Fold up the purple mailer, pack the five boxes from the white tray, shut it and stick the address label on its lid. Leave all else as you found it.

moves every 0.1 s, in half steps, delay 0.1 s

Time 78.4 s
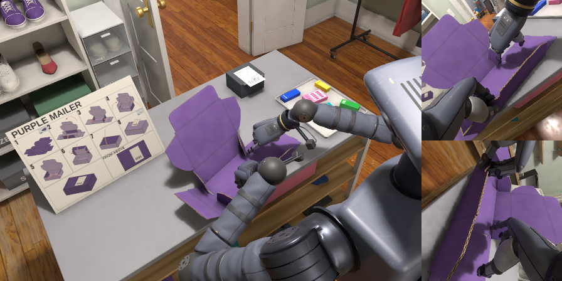C547 R523738466480587545409500459059t515496624i525599626m505541564r490537559l479538554e629707437 L513735419500600500549500413000t516461624i521447626m504451625r488456621l473451609e472715342

R550492521494500497500i492512494
R540504546483500492500i496505497
R528510559475500488500i502500500
R521510551473500488500i504497501
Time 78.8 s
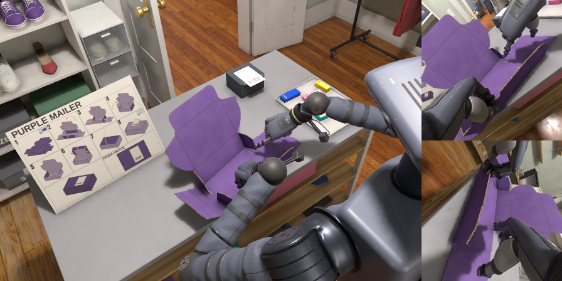C547 R534737470482590541409500459064t515496624i517609622m505541564r490537559l479538554e637703438 L513735419500600500549500413000t516461624i521447626m503451625r488456621l473451609e472715342

R538506532477498489500
R573504512483492492500i502501500
R598504496487490492500
R605506485487488492500
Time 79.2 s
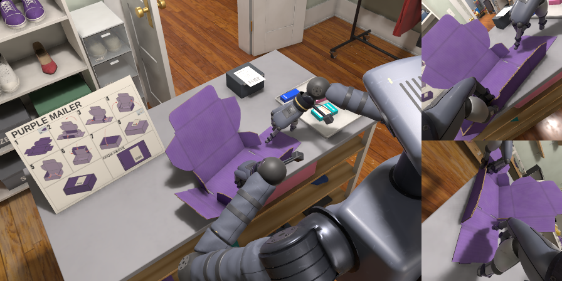C547 R544739477488596524410500456060t515496624i520603625m505541564r490537559l479538554e638699441 L513735419500600500549500413000t516461624i521447626m503451625r488456621l473451609e472715342

R579504485491490495500
R535504493494496497500
Lt500468484i498526487m501505497r500500499
hold
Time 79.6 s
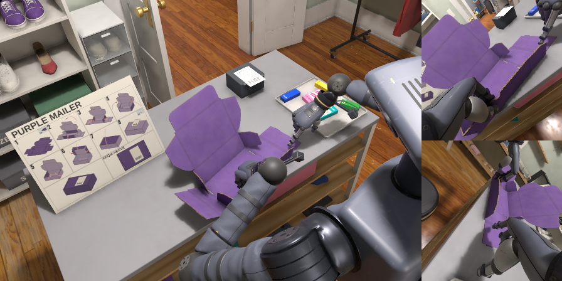C547 R560740474490598517413500451062t515496624i521606624m505540564r490537559l479538554e650697439 L513735419500600500549500413000t516461624i521447626m503451625r488456621l473451609e472715342

hold
hold
R529504468494496497500
R552508433491490495500
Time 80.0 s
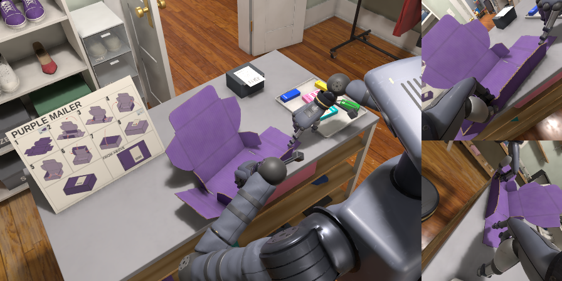C547 R560740474491598517413500451062t515496624i521606624m505540564r490537559l479538554e649697439 L513735419500600500549500413000t516461624i521447626m504451625r488455620l473451609e472715342

R531512422489488492500
R493514432487490492500
R469506475
R461496519
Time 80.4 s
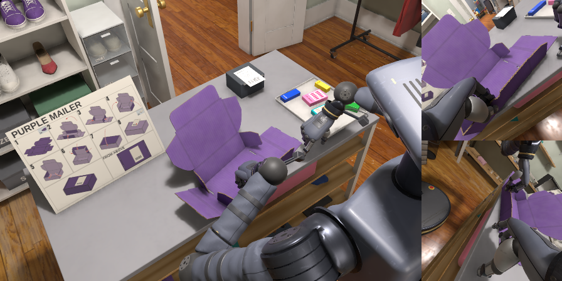C547 R566742459495599509417500445062t515496624i521606624m505540564r490537559l479538554e656697435 L513735419500600500549500413000t516461624i521447626m504451625r488455620l473451609e472715342

R455492534498498500500
R451492531
R445490520
R440490508 Lt499469484i498527486m501505498r500500501
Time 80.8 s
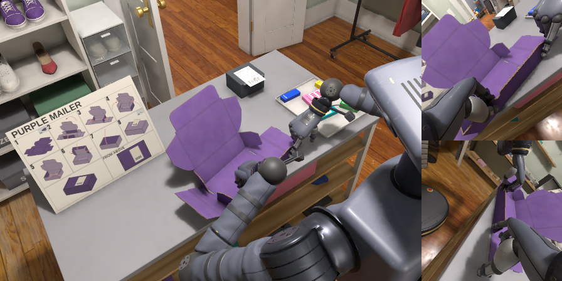C547 R556741464495600506418500443062t515496624i521605624m505540564r490537559l479538554e645699440 L513735419500600500549500413000t516461624i521447626m504451625r488455620l473451609e472715342

R441494492i499503499
R444496480i498505498
R454498469i498507497
R461500462i499508497
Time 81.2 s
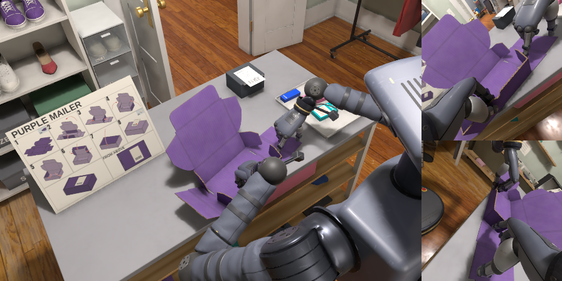C547 R544740463496600507418500443061t515496624i521604625m505540564r490537559l479538554e634700442 L513735419500600500549500413000t515461624i520447626m505451625r488455621l473451609e472715342

R472502456i501508497
R481506451i503507497
R493508449i504501500
R501508454i504495502
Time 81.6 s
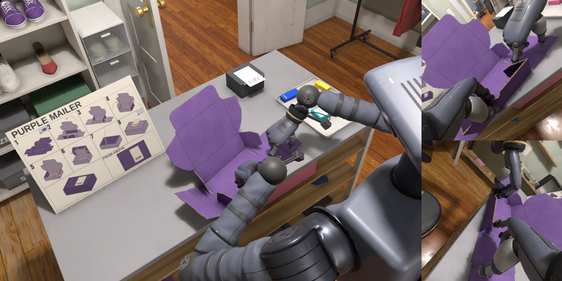C547 R537740454495600507418500443065t515496624i520611622m505540564r490537559l479538554e631702441 L513735419500600500549500413000t515461624i520447626m505451625r488455621l473451609e472715342

R502504472i503491503
R501500494i501490503
R499498520i498494502 Li498526486m500505497r501502498
R499496538i496494502
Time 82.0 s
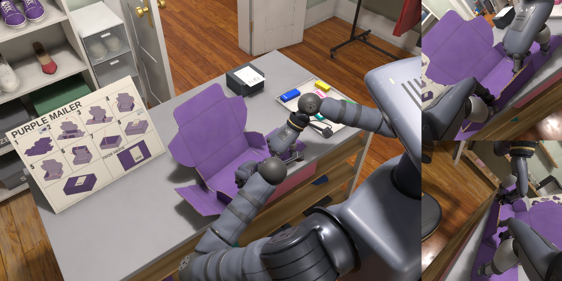C547 R537741447495600507417500444060t515496624i524602625m505540564r490537559l479538554e632704439 L513735419500600500549500413000t515461624i520448626m505450626r487454622l473451609e472715342

R503494549i494494502
R513494552i495499500
R529496553i500507498
R540496546i503509497
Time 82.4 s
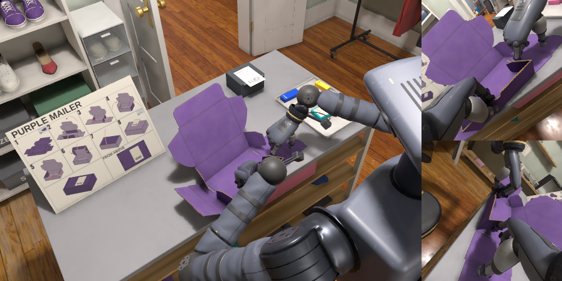C547 R538740457495600507418500443057t515496624i518596627m505540564r490537559l479538554e631702441 L513735419500600500549500413000t515461624i521448626m505450625r488454621l473451609e472715342

R548500535i503507498e536484503
R553500526
R559482525i501503499
R561466523
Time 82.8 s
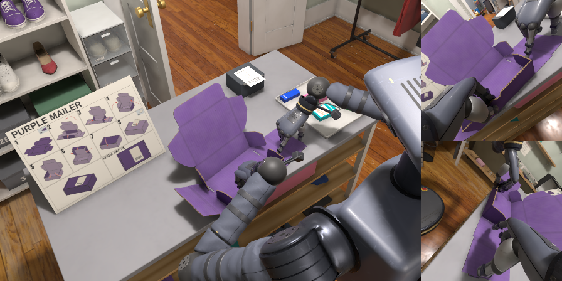C547 R548739465495600507418500443061t515496624i520604625m505540564r490537559l479538554e638698442 L513735419500600500549500413000t515461624i521448626m505450625r488454621l473451609e472715342

R540474516
R513492506
Ri500502499
hold
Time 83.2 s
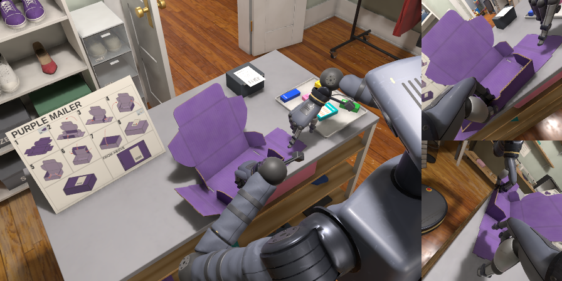C547 R557735468495600507418500443061t515496624i521604625m505540564r490537559l479538554e644696442 L513735419500600500549500413000t515461624i521448626m505450625r488454621l473451609e472715342

hold
hold
R510498501492500511500t500508500i500494500m500504536r500502534l502498526
R520496501483502520500t500512500i500491500m499537562r498539562l497521551 L500502502500502500500
